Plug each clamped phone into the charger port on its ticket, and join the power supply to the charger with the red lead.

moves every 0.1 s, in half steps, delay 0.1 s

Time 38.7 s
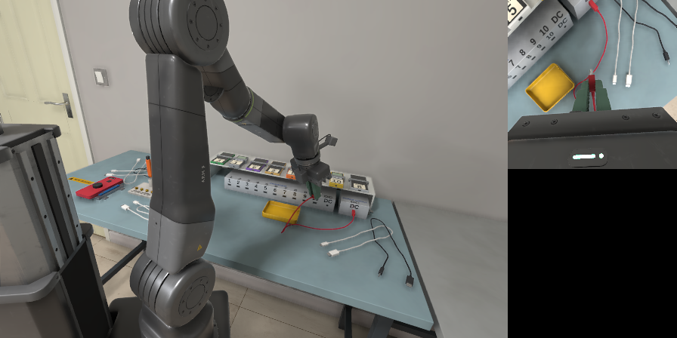C523 R553589415533592523556500417010e475487348

R531542539500462500500
R545558547500454500500
R556568552500448500500
R559572551501448498500
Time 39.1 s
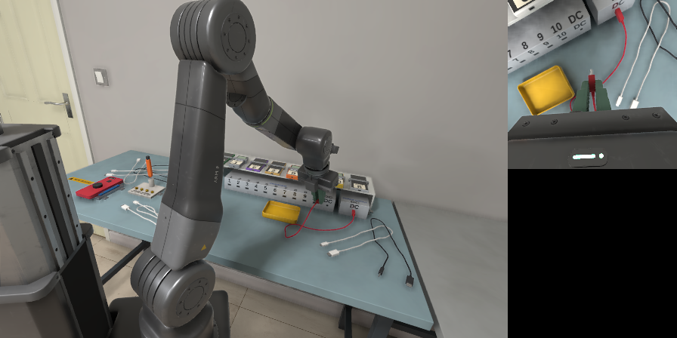C523 R561599425525592531578500438010e485490359

R553568549501452498500
R543558547501464498500
R531548548500476500500
R520534540
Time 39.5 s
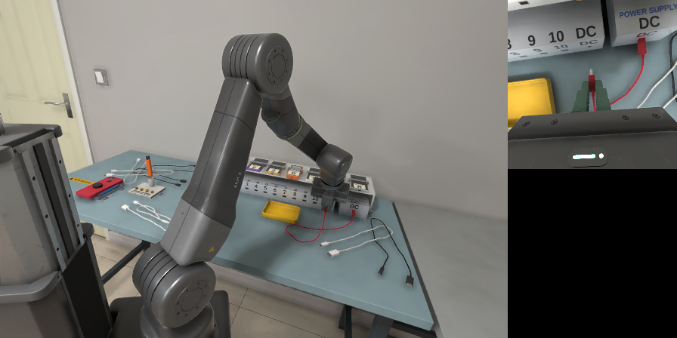C523 R572614436515592537593500464010e502499373

R512524529
R504510514
hold
R498496499
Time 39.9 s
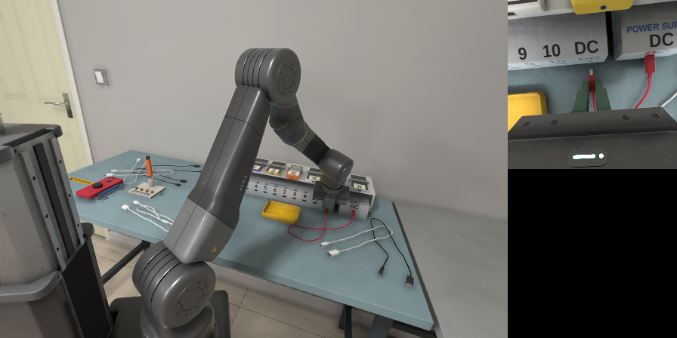C523 R574618441514592538594500467010e507503380

hold
R500498500
R502498505502498501500
R504498514
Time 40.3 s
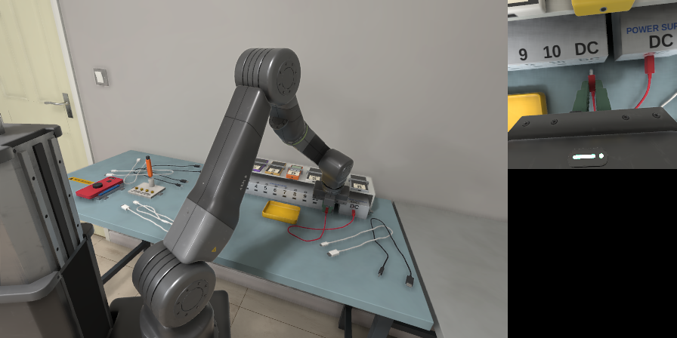C523 R574618442513592538594500467010e507504380

R506498514
R504498514501500498500
R502498513
R502498513
